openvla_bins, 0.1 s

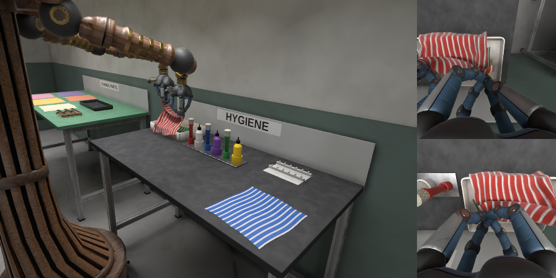R -164 -160 1578, -3 94 33, 1 -33 95, 12, tips 0 -8 176, 15 -1 170, 2 23 173, 3 4 175. L -292 -245 1689, -2 94 33, -100 -3 1, 0, tips 0 -2 178, 14 -1 169, 3 -14 170, -9 -9 183. Base. Camera 529, 2 -94 -33

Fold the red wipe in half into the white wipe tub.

133 129 134 128 128 128 0 128 128 128 128 128 128 128 128 128 128 128 128 133 129 134 128 128 128 0 128 128 128 128 128 128 128 128 128 128 128 128 128 128 128
